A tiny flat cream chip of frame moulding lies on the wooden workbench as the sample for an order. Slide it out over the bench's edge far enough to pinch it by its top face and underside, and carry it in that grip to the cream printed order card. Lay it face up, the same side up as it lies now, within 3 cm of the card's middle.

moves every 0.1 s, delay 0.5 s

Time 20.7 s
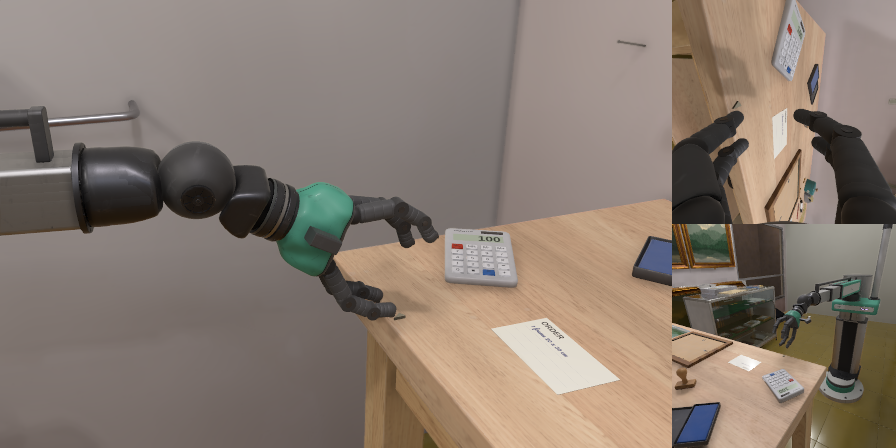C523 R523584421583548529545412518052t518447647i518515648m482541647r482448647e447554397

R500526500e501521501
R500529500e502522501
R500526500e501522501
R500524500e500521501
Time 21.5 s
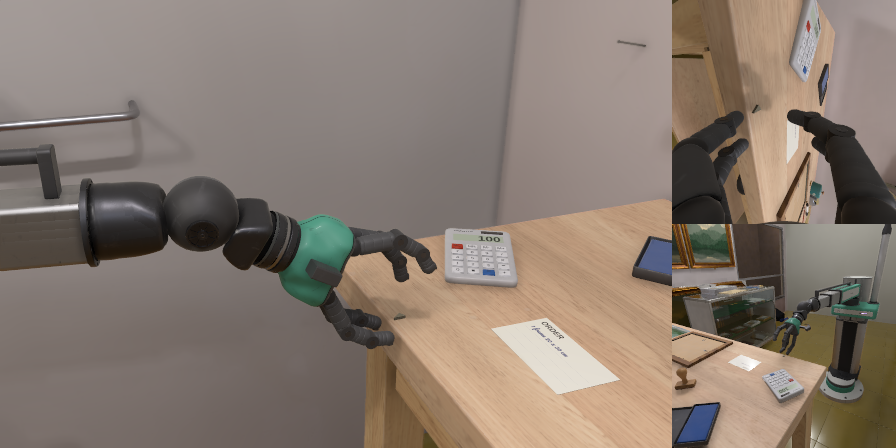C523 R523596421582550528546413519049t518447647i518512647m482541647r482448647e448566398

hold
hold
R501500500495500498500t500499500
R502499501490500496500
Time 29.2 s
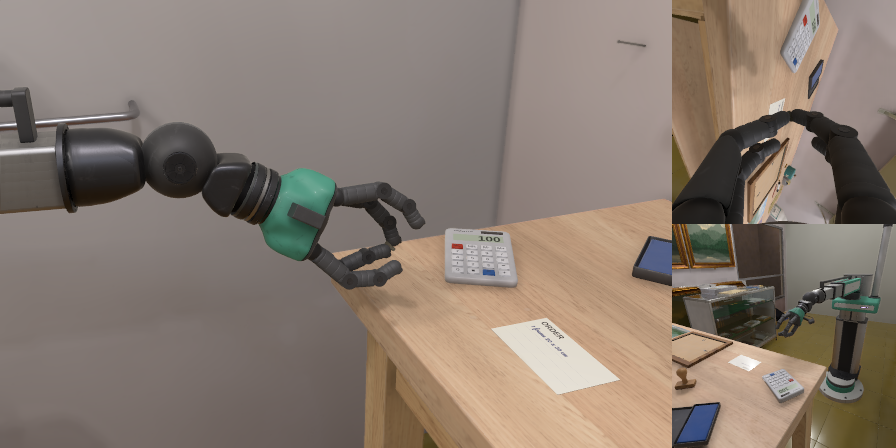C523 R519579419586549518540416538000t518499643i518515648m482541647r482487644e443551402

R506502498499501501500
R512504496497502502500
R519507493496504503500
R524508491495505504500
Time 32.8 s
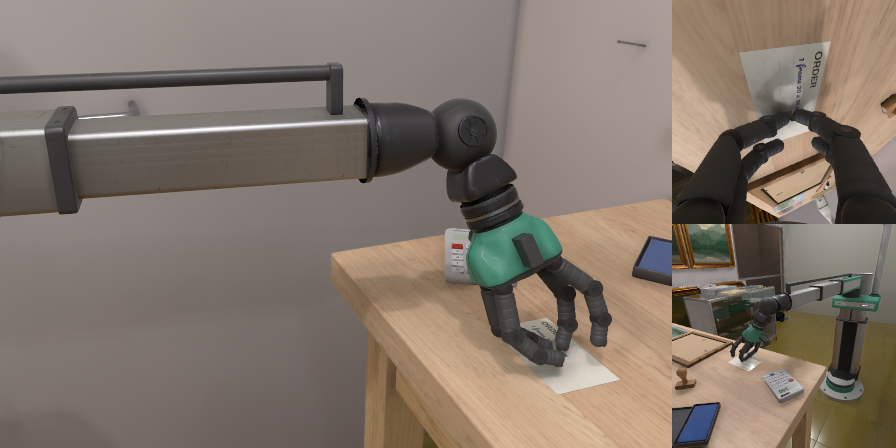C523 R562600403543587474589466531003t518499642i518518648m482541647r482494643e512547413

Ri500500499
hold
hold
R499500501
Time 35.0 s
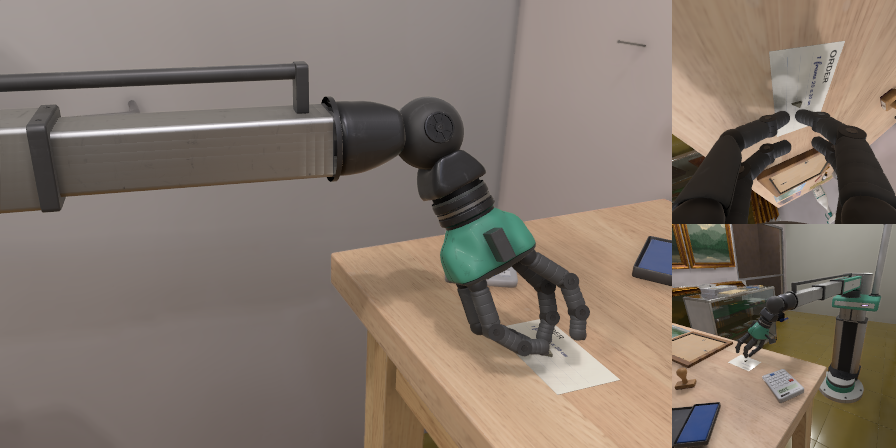C523 R556598402546584471587463532006t518499643i518521647m482541647r482501641e503547413

R489490495508506487500t500469500i500524500m500516499r500469501
R489490496509505487500t500478500i500521500m500518500r500476500
R490489496510505487500
R491489496511505487500r500493500
R491489496512504488500
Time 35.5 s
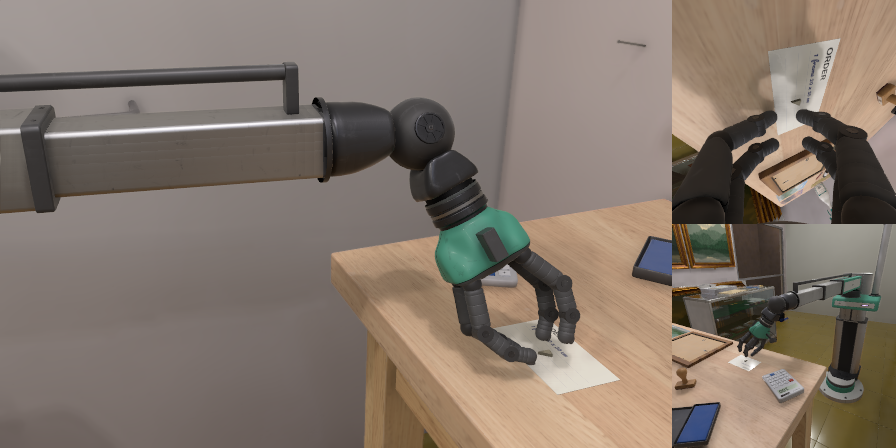C523 R555597401551582472586457528028t518479646i518524647m482529647r482481646e501547413

R491489496512503489500
R492490497511503491500
R494492498509502493500
R496494499507501495500
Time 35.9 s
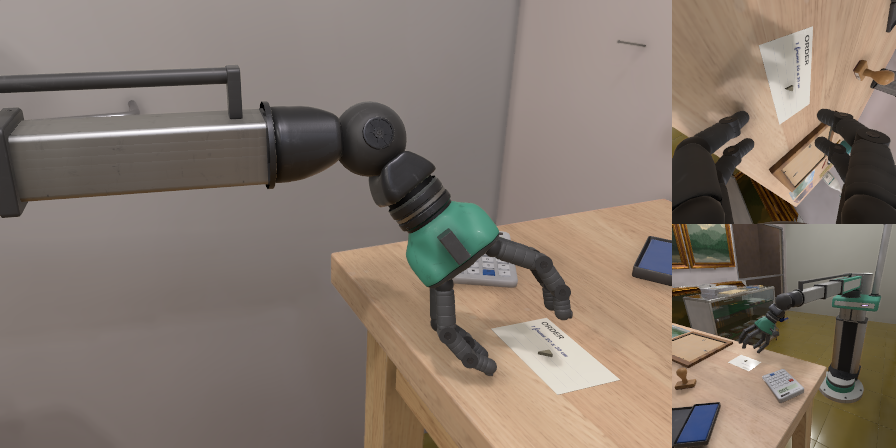C523 R551592400565573480575435512078t518453647i518547647m482547647r482453647e486547406

R497495498505501496500
R499497499503501498500
hold
R500500500
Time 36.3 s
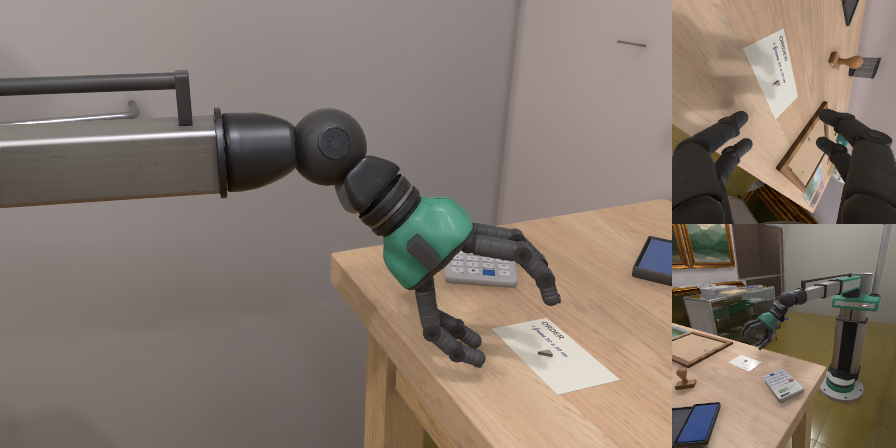C523 R547587398574566488566425497079t518452647i518547647m482547647r482453647e477547401

hold
hold
hold
hold
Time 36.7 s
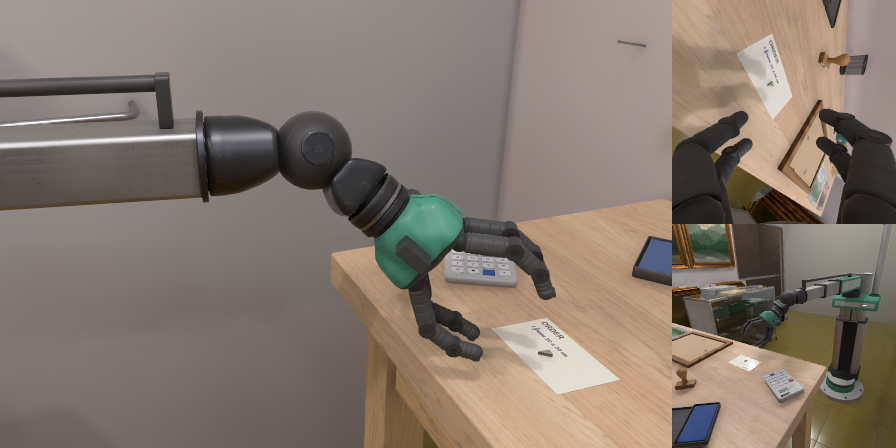C523 R547586398577563491563423492079t518452647i518547647m482547647r482453647e475547399

hold
hold
hold
hold
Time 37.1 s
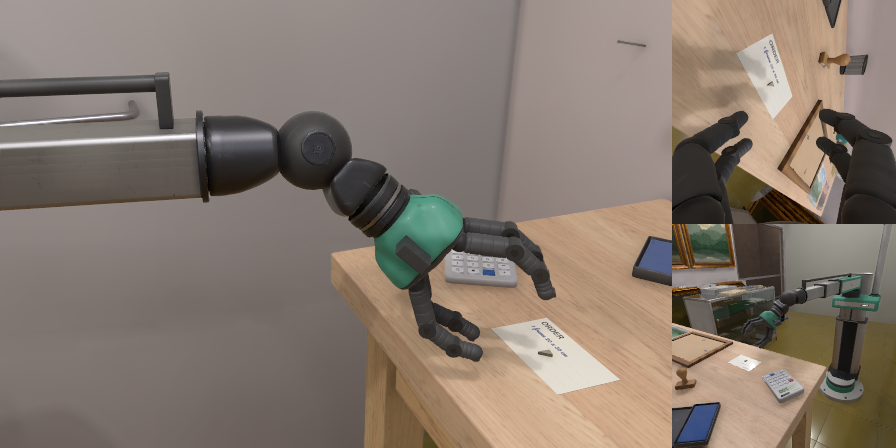C523 R547586398577563490563423492079t518452647i518547647m482547647r482453647e475547399

hold
hold
hold
hold
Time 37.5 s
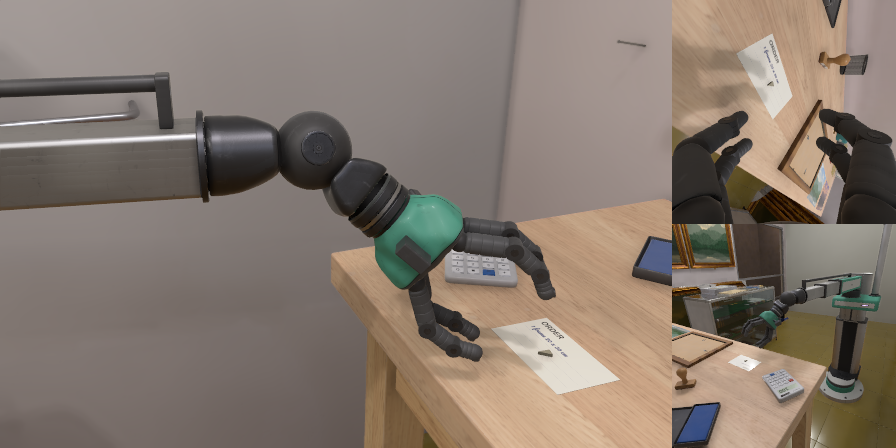C523 R547586398577563490563423492079t518452647i518547647m482547647r482453647e475547399

done
